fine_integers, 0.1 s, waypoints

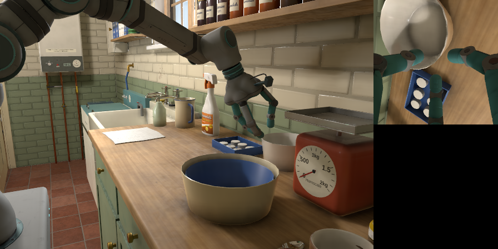R 759 96 124, 44 -12 -89, -86 23 -46, 44, tips 0 -32 179, 27 16 179, -27 16 179. Camera 184 -641 336, 40 89 -21, 91 -41 -1
75857,9642,12390,-17057,22216,-5450,4355,0,-3156,17878,2735,1569,17896,-2733,1591,17912

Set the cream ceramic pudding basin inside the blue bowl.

75852,9617,12438,-16867,22310,-5350,4384,0,-3179,17926,2736,1624,17945,-2768,1604,17925
